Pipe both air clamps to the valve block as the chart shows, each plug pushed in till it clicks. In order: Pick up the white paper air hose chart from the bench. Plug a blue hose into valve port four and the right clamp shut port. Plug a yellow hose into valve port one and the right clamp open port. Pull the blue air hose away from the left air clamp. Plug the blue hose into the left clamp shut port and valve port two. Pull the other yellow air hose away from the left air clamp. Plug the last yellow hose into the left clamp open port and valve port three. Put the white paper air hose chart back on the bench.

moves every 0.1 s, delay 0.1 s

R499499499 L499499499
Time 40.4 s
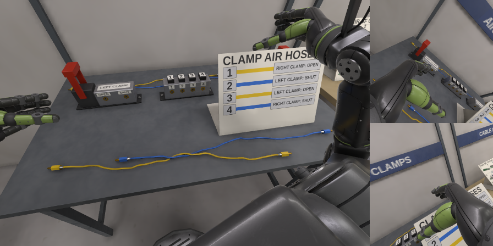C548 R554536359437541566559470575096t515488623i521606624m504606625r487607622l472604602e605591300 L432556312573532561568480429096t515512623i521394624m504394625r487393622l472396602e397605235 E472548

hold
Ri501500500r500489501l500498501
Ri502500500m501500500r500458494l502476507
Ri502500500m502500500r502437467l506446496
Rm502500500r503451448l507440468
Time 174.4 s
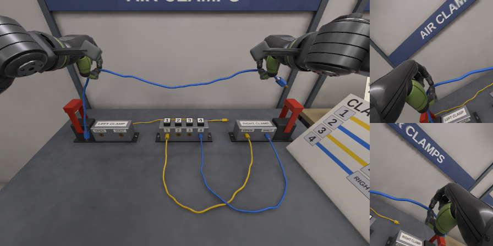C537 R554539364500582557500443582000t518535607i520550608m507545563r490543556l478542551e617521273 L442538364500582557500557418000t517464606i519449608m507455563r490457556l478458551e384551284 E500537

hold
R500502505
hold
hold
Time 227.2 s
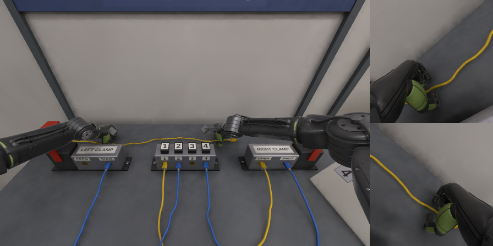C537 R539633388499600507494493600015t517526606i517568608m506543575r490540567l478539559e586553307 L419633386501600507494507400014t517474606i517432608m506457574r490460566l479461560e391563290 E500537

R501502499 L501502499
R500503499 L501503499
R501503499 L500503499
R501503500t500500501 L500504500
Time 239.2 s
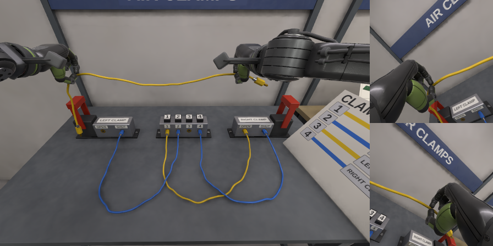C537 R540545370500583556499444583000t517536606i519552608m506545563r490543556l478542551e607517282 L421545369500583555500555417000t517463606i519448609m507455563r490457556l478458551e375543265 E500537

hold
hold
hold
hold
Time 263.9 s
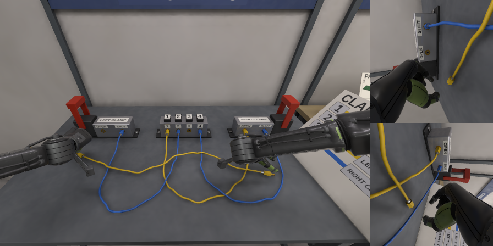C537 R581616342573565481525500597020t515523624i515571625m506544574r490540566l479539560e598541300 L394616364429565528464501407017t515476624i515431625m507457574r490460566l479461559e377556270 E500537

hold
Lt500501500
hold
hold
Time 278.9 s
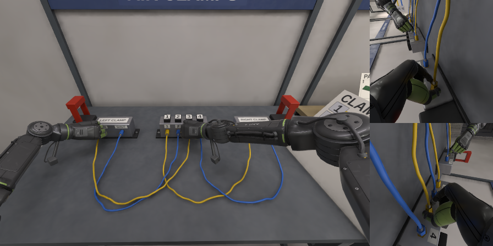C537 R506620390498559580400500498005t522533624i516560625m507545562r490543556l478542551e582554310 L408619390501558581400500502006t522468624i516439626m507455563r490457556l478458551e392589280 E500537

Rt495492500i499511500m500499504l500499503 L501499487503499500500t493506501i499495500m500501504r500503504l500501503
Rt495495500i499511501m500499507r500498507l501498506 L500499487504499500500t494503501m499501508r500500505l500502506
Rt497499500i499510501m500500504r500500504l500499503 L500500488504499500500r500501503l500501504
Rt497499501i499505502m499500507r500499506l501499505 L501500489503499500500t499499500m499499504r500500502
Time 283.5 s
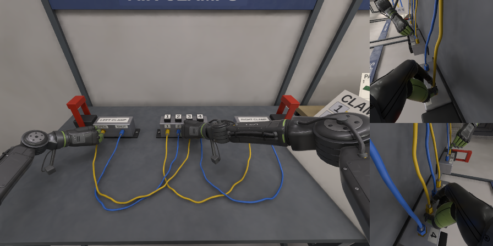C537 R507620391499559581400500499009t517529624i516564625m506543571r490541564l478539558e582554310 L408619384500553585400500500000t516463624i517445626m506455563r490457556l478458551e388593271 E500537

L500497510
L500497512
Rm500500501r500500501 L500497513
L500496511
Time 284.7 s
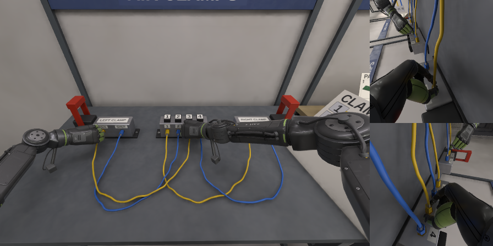C537 R507619390499559581400500499012t516528624i515566625m507543572r490541565l478539558e582554309 L408619385499553585400500499001t517466624i518442625m506456567r490458560l479460555e389593272 E500537

R501486498 L501485496t498506500i498495500r500500502l500500502
R501473495 L501473493t500501500r500500502l500500501
R501464491 L501464490t500499500i500502500
R500461488t500498500i500501500m500500502r500500501l500500502 L501460488e487482493
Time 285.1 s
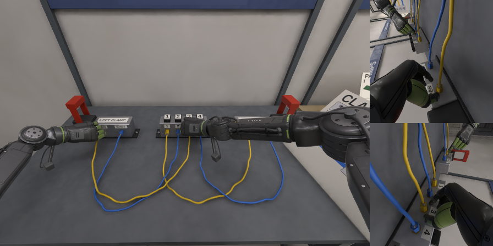C537 R507614389499559581400500499013t515527624i515567625m507543572r490541565l478539558e583549308 L408614384499553585400500499017t515476624i514430625m507457574r490459565l479461559e387591270 E500537

R501456485t500498500 L501456485t500499500e485479491
R501456483 L501457483i500501500
R501472488 L502472488
R501489495 L501489495
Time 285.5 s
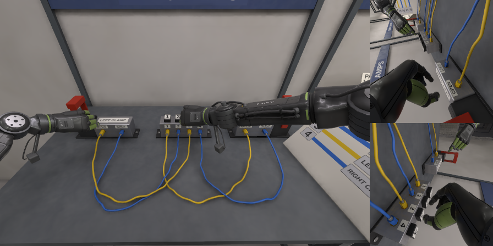C537 R507597384500559581400500499015t515526624i515568625m507543574r490541566l478539560e585532304 L408597378499553585400500499015t515475624i515432625m507457574r490460566l479461559e380583267 E500537

hold
L501499501
R500499499
hold
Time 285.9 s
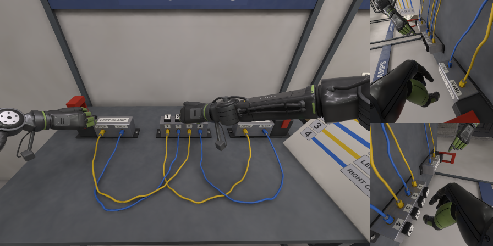C537 R507595383500559580400501499015t515525624i515568625m507543574r490541566l478539560e584529304 L408595378499553585400500499015t515475624i515432625m507457574r490460566l479461559e380582266 E500537

R500498498 L501497497
R500498498
hold
hold
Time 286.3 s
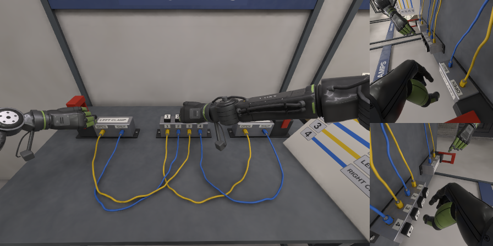C537 R507594382500559581400501499015t515525624i515568625m507543574r490541566l478539560e584529304 L408594377499553585400500499015t515475624i515432625m507457574r490460566l479461559e380582266 E500537

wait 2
Rt500496501i500506501m499500504
Rt500485502i500515502m499505523
Rt500472501i503528501m498528544
Rt500469498i506529498m498551543
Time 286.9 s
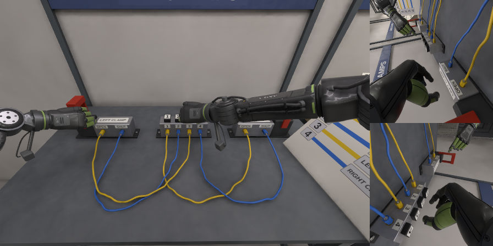C537 R506594382500559581400501499024t515520626i515575627m507543582r490541566l478539560e584529304 L408594377499553585400500499015t515475624i515432625m507457574r490460566l479461559e380582266 E500537

Rt500478496i508521496m500554525
Rm503533505
Rm502516500
Ri501503499
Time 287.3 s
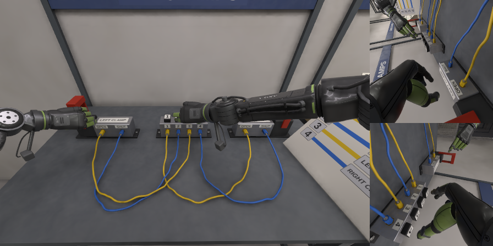C537 R506594382500559581400501499096t515489623i523603625m505600626r490541566l478539560e584529304 L408594377499553585400500499015t515475624i515432625m507457574r490460566l479461559e380582266 E500537

hold
hold
hold
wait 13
R501477499
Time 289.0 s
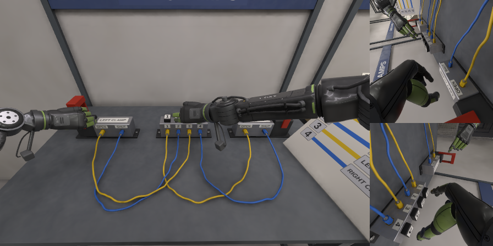C537 R506594382500559581400501499096t515488623i524604625m506606626r490541566l478539560e584529304 L408594377499553585400500499015t515475624i515432625m507457574r490460566l479461559e380582266 E500537

R500456499501500501500
R500446498
R500448497
R501446499
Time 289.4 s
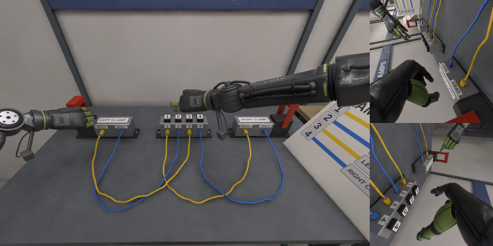C537 R506580382499559581400500499096t515488623i524604625m506606626r490541566l478539560e581517299 L408594377499553585400500499015t515475624i515432625m507457574r490460566l479461559e380582266 E500537

R501448499
R501448499500499500500e479468477
R501447498e488478481
R502448498e492484484
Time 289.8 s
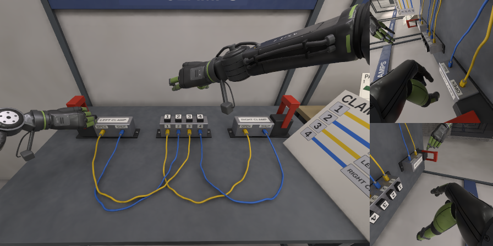C537 R506558383499558581400500499096t515488623i524604625m506606626r490541566l478539560e572499288 L408594377499553585400500499015t515475624i515432625m507457574r490460566l479461559e380582266 E500537

R502452499499501500500e492487487
R501470499e494493493
R501489499
R501499499
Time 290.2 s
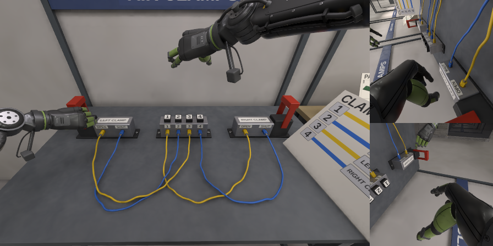C537 R507540383499559581400500499096t515488623i524604625m506606626r490541566l478539560e569494283 L408594378499553585400500499015t515475624i515432625m507457574r490460566l479461559e380582266 E500537

L501498499
hold
hold
hold
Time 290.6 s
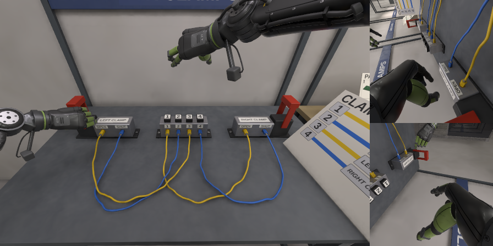C537 R507539383499559581400500499096t515488623i524604625m506606626r490541566l478539560e569493282 L408594377499553585400500499015t515475624i515432625m507457574r490460566l479461559e380582266 E500537

R502500499
hold
hold
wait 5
R500497500502500500500
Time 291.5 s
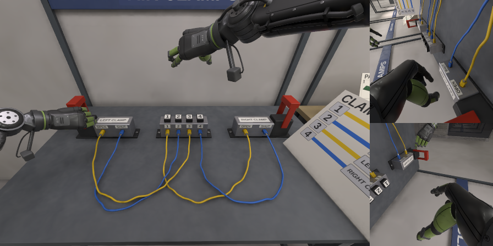C537 R507540383499559581400500499096t515488623i524604625m506606626r490541566l478539560e569494282 L408594377499553585400500499015t515475624i515432625m507457574r490460566l479461559e380582266 E500537

R498493502504500502500
R496488504506500503500
R495483507509501504500
R494478510512502505500
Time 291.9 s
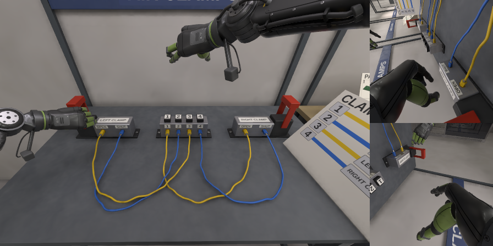C537 R505536384498554584400497499096t515488623i524604625m506606626r490541566l478539560e570494283 L408594377499553585400500499015t515475624i515432625m507457574r490460566l479461559e380582266 E500537

R495474512514503507500
R498469513515505507500
R503465515517508507500
R508463515517511507500e506508508
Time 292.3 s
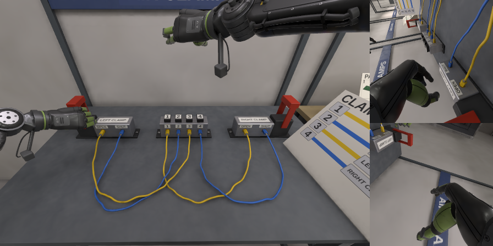C537 R503522392501532595401486505096t515488623i524604625m506606626r490541566l478539560e572497285 L408594377499553585400500499015t515475624i515432625m507457574r490460566l479461559e380582266 E500537

R516464514516514506500e509511510
R527467513514518505500e510513510
R535470512511522504500e510513509
R544476509507525503500e510513509
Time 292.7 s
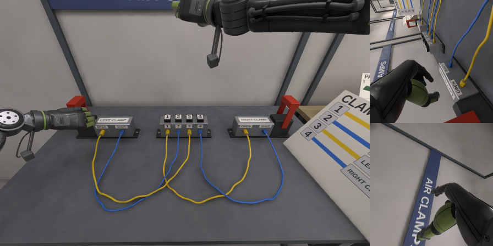C537 R511509398520514597405477523096t515488623i524604625m506606626r490541566l478539560e575500288 L408594377499553585400500499015t515475624i515432625m507457574r490460566l479461559e380582266 E500537

R552483505502527502500e511514509
R561492501496528503500e513515508
R572498497491529505500e515514506
R584505491487531510500e519514503
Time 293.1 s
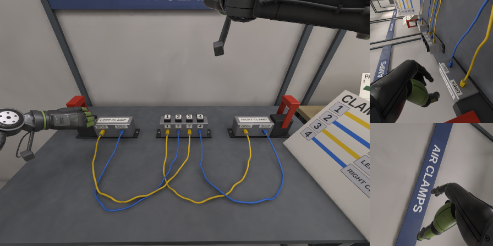C537 R536503399555516582423474558096t515488623i524604625m506606626r490541566l478539560e581506291 L408594377499553585400500499015t515475624i515432625m507457574r490460566l479461559e380582266 E500537

R597511484484533517500e523515500
R612515475485536527500e529515496
R626520465489541539500e536516490
R636524453496548548500e541517484
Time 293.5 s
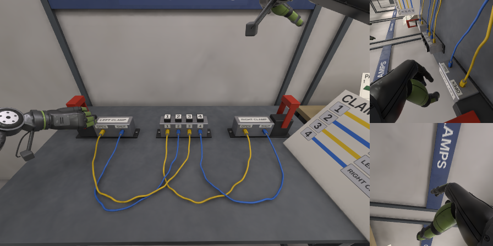C537 R580509390576552540469474592096t515488623i524604625m506606626r490541566l478539560e592512290 L408594377499553585400500499015t515475624i515432625m507457574r490460566l479461559e380582266 E500537

R629528445502550549500e540517480
R613529442507550545500e536517478
R594529443509548540500e531516478
R576527446508544534500e525514480
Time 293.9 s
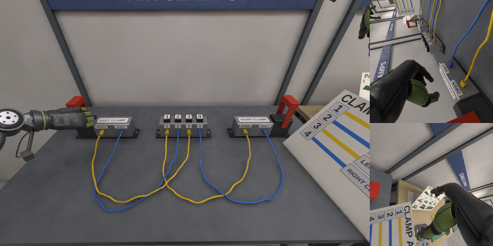C537 R629523367536593501553479582096t515488623i524604625m506606626r490541566l478539560e609520282 L408594377499553585400500499015t515475624i515432625m507457574r490460566l479461559e379582266 E500537

R563527448507540529500e522513481
R550525454505535523500e517512483
R540522459504530519500
R530518465503525516500
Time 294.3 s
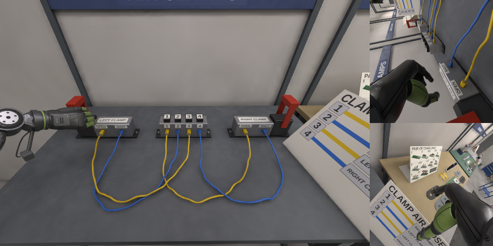C537 R653535346494600501592505538096t515488623i524604625m506606626r490541566l478539560e619526273 L408594378499553585400500499015t515475624i515432625m507457574r490460566l479461559e379582266 E500537

R522515472502520512500
R515510480501514508500
R507505488500507504500
R502501495
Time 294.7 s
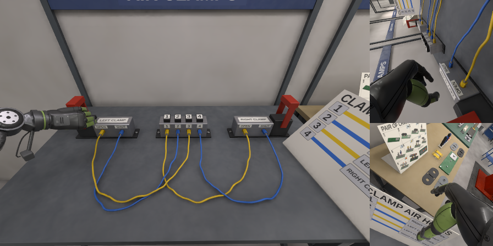C537 R661541336479597508597520514096t515488623i524604625m506606626r490541566l478539560e623529268 L408594378499553585400500499015t515475624i515432625m507457574r490460566l479461559e379582266 E500537

hold
R499498499500500500500
hold
hold
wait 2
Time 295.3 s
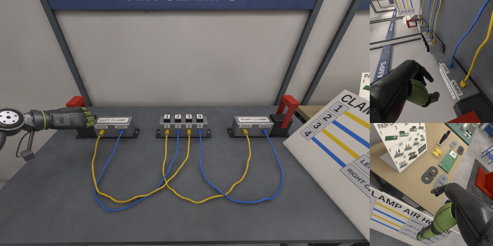C537 R661541335478597508597521513096t515488623i524604625m506606626r490541566l478539560e624530268 L408594378499553585400500499015t515475624i515432625m507457574r490460566l479461559e379582266 E500537

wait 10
R500503499t500515502i500491501m500491500 L499497488499493499500
R500507499t500518502i500488501m500488500 L499495477497486498500
R499509498t500515501m500489500 L499494471496483497500
R499509498t500511500i500497498m500489500 L500494471496483497500
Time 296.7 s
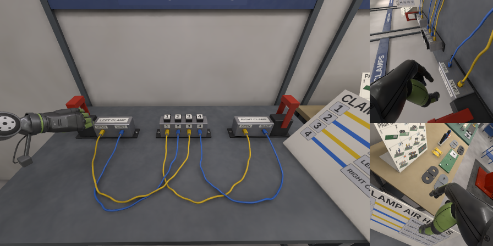C537 R661543335478597508597521513077t515503625i523592627m506596626r490541566l478539560e624531267 L407593371489555582401501486015t515475624i515432625m507457574r490460566l479461559e376579260 E500537

R500509499t500505500i500494499m500489500 L500495472496484497500
R500509500t500506500i500491500m500489500 L500495474496484497500
R499509500i500490500m500495500 L500495473496483496500
R499508500500501500500i500497500m500496500 L500494473496483496500
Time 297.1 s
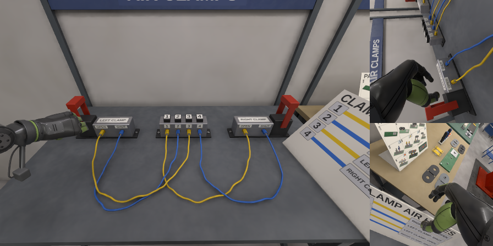C537 R661548336478597508597521513058t515511625i524584626m506583626r490541566l478539560e626534266 L406591360471561574408503462015t515475624i515432625m507457574r490460566l479461559e370568248 E500537

R500508499t500499500i500501500m500499500 L499494473496483497500
R500508498t500507499i500498499m500494499r500500499l501500499 L499494473496483497500
R500508498t500501500i500498500m500499500r500499500l501500500 L499495473496483496500
R499507499t500509499i500495499m500496499r500500499l500500499 L499494473496483496500
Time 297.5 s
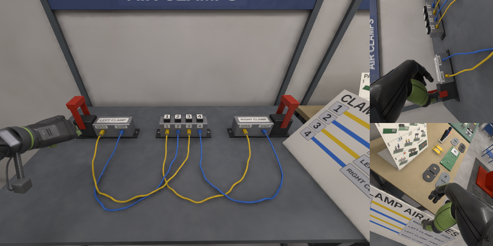C537 R661552336478597508597521512050t515515624i523581625m506579625r490541565l479539559e627536265 L406589348457566561420504440015t515475624i515432625m507457574r490460566l479461559e368558241 E500537

R499506499t500498500i500499500m500502500r500500501l500500501 L498495474496483497500
R499506499t500497500i500501500 L498495474496483497500
R500505500 L498495474496483497500
R500505500i500501500 L497494475496483497500
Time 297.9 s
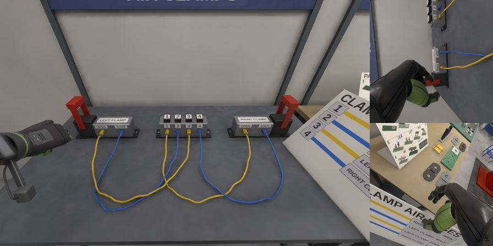C537 R661555336478597508597521512050t515515624i524580625m506580625r490540566l479539560e628538263 L405587336447571546438504422015t515475624i515432625m507457574r490460566l479461559e367551237 E500537

R499505499l500500499 L497495477496483497500
R499505499 L497498479496483497500
R499505500 L498509481497487498500
R499504500 L499518485498492499500
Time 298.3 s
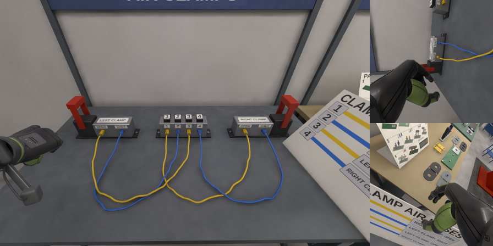C537 R661558336478597508597521512052t515513624i524580625m506580625r490540566l479539559e629540263 L403586326441576528459502409015t515475624i515432625m507457574r490460566l479461559e367552237 E500537

R499502499 L500515491
L500505497499499500500
L499500499
hold
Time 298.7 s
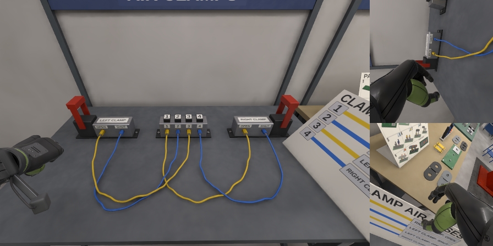C537 R661559336478597508597521512052t515513624i524580625m506580625r490540566l479539559e629540262 L404591323440576524463500407015t515475624i515432625m507457574r490460566l479461559e367551237 E500537

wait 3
L499501500
R498499500 L498502500
L498501500
hold
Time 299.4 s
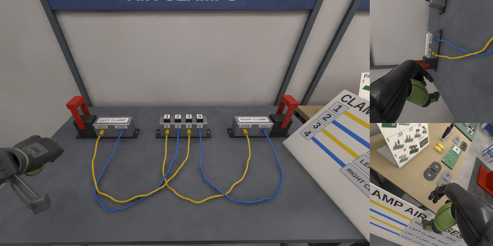C537 R661559336478597508597521512052t515513624i524580625m506580625r490540566l479539559e629540262 L403592323440576524463500407015t515475624i515432625m507457574r490460566l479461559e367551237 E500537

hold
R496512499
R492524498t500505500i500495500m500495500e506509487
R493528498
